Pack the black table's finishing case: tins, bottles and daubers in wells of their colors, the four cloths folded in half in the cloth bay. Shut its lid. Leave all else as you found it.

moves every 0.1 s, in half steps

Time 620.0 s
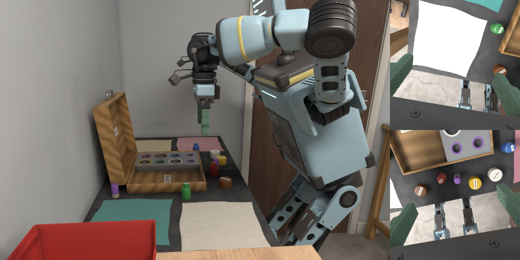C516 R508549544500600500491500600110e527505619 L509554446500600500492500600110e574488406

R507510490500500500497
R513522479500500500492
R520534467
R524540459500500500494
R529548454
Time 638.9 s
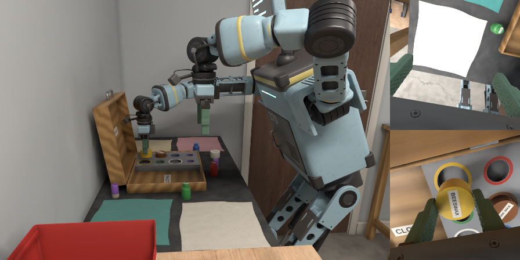C516 R447611542500600500491500600048e512543584 L509554446500600500492500600110e574488406

R486526497
R496518500
hold
hold
hold
R498502502
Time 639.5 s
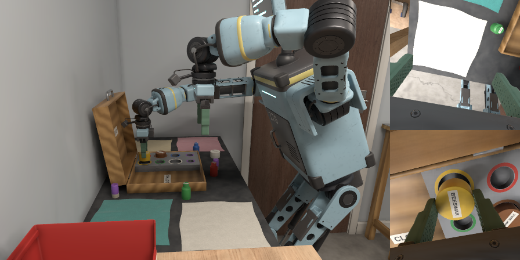C516 R446614542499600500491500600048e512546580 L509554446500600500492500600110e574488406

R496508500
R496510498
R498510498
R498508500
R498508502
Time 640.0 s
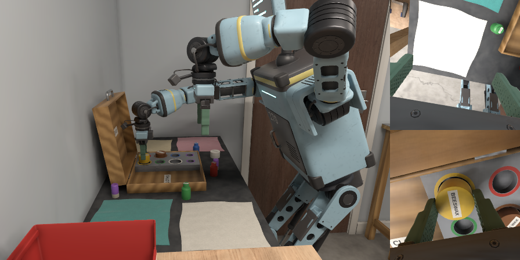C516 R445617542500600500491500600048e512548578 L509554446500600500492500600110e574488406

R500508500
R500510500
R500510500
R500510500
R500508500
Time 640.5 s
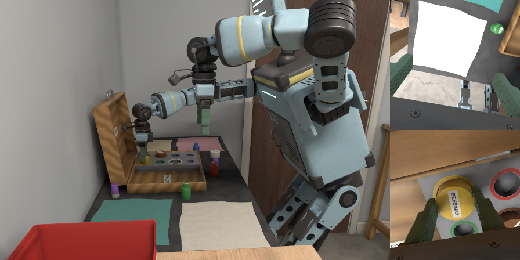C516 R445620542500600500491500600048e513550577 L509554446500600500492500600110e574488406

R500508500
R500510500
R500510500
R500506500
hold
hold
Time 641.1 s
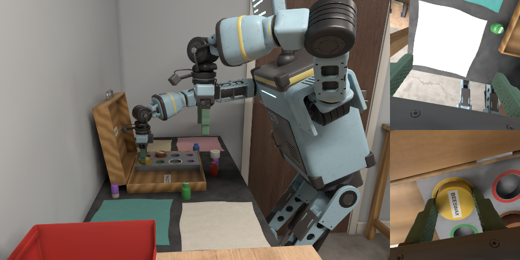C516 R445621542499600500491500600048e513551576 L509554446500600500492500600110e574488406

R500506500500500498513
hold
hold
R500498500
hold
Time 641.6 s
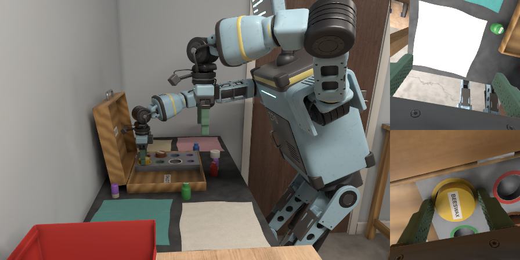C516 R445622542500600500491500600061e513552574 L509554446500600500492500600110e574488406

hold
hold
R500482500
R500460500
R506440502
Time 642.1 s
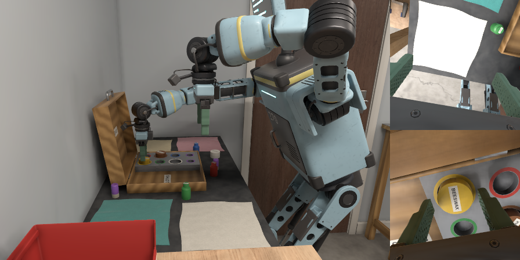C516 R445616542500600500491500600061e513549577 L509554446500600500492500600110e574488406

R514434505502502500500
R529450516e496446570
R545472521500500500500
R557484527498500500503
R568490532
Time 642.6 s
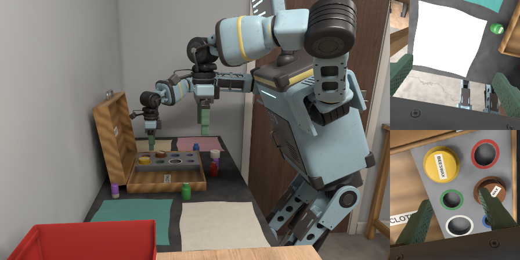C516 R456606547499600500492500600064e512536596 L509554446500600500492500600110e574488405

R584496539
R592500539
R592502541
R590502541e530480574
R590500541e532480568
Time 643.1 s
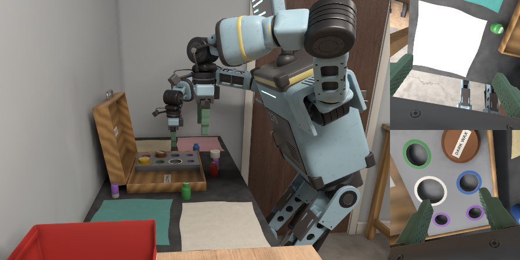C516 R480606559499600500492500600064e519530620 L509554446500600500492500600110e574488405

R592500541e536486568
R592502541e538494566
R590500543e540496562
R590500543500500498503e543496559
R590500541e545496557
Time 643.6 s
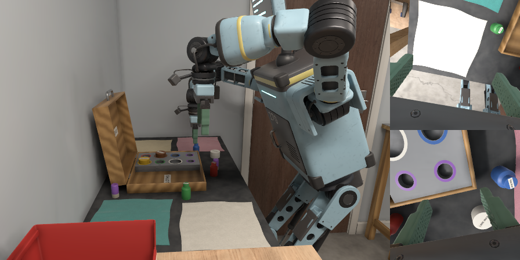C516 R505606571499600500492500600067e530528638 L509554446500600500492500600110e574488406

R592500541
R592504541
R586506539
R568522532
R547536523
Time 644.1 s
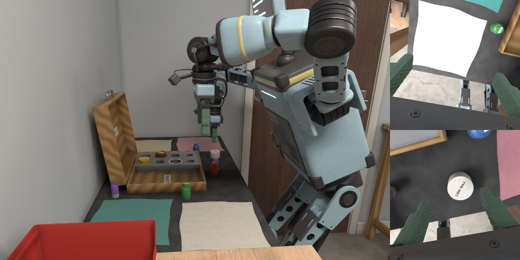C516 R526609581499600500492500600067e543531652 L509554446499600500492500600110e574488405

R525538512
R510532505e496506498
R500520502e494504494
R498506500e498500500
hold
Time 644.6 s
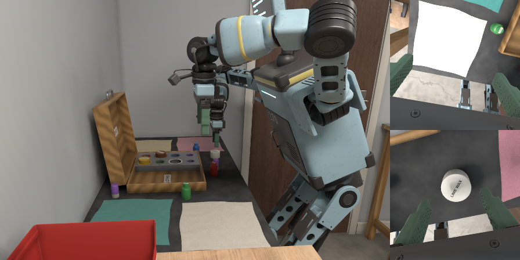C516 R528615582500600500492500600067e543533653 L509554446499600500492500600110e574488406

hold
hold
hold
R500506500
R500514502
R500522502500498500500
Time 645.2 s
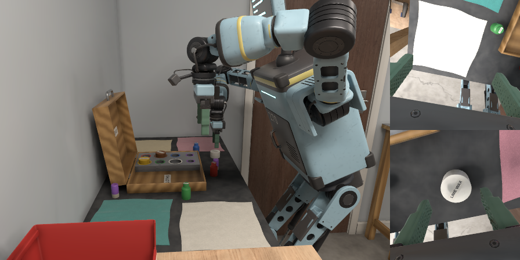C516 R528616582500600500492500600067e543534653 L509554446500600500492500600110e574489406

R500526502
R500530502
R500532502
R500530502e500524502
R500524500e502528502
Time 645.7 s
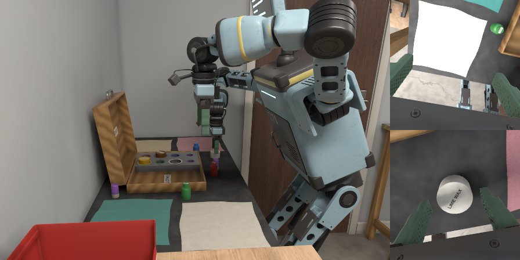C516 R528623582500600500491500600067e542539652 L509554446500600500492500600110e574488406

R500518500
R500512500
R500506500
hold
hold
R500500500500500500496
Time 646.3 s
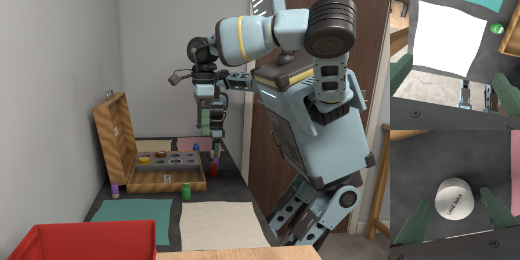C516 R528627582500600500491500600067e542541652 L509554446500600500492500600110e574488406

hold
hold
R500500500500500500496
hold
R500500500500500500496
